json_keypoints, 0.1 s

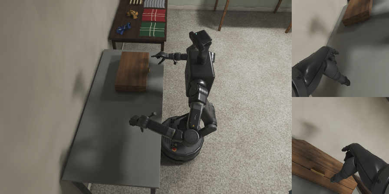R 325 -423 974, 79 6 -61, 61 1 79, 72, tips 15 -13 123, 15 106 124, 6 44 74, -10 41 66, -22 39 59. L 423 368 1030, 0 0 -100, -67 74 0, 72, tips 15 12 123, 15 -106 123, 7 -44 74, -9 -41 66, -21 -39 60. Base. Camera 281 1130 2336, 6 -62 -78, -100 -8 -2
{"right": {"points": [230.2, -430.1, 1046.7, 297.2, -423.7, 937.2, 353.4, -423.2, 1010.5], "thumb": [14.7, -12.6, 122.6], "index": [14.7, 106.0, 123.5], "middle": [6.4, 43.6, 74.1], "ring": [-10.0, 40.6, 65.5], "little": [-21.8, 39.0, 59.3]}, "left": {"points": [423.2, 368.4, 1149.6, 392.1, 402.4, 1029.6, 454.1, 334.4, 1029.6], "thumb": [14.7, 12.1, 123.0], "index": [14.7, -106.1, 123.5], "middle": [6.6, -43.8, 74.1], "ring": [-9.4, -40.5, 66.4], "little": [-20.9, -38.8, 59.9]}, "base": [0.0, 0.0, 0.000]}

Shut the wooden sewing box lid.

{"right": {"points": [230.9, -439.8, 1063.8, 294.3, -433.4, 952.1, 352.8, -433.1, 1023.4], "thumb": [14.8, -12.7, 122.5], "index": [14.8, 106.0, 123.6], "middle": [6.2, 42.9, 73.5], "little": [-21.5, 39.0, 59.4]}, "left": {"points": [420.0, 368.6, 1149.2, 388.9, 402.4, 1029.2, 450.8, 334.6, 1029.2], "thumb": [14.7, 12.3, 123.3], "index": [14.8, -106.0, 123.6], "middle": [6.5, -43.7, 74.2], "ring": [-9.5, -40.6, 66.4], "little": [-20.7, -38.8, 59.9]}}
